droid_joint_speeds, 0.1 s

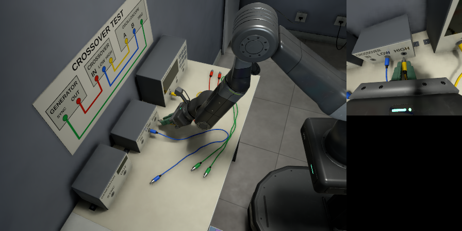R joints 6 62 92 4 -25 -167, 687 -142 48, 77 -11 -63, -31 -93 -21, 12. Torso joints 512. Camera 522 497 938, 12 -59 -80, -99 -8 -9

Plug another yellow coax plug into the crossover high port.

[0.02, 0.04, -0.10, -0.03, 0.07, 0.01, 1.00, 0.000]
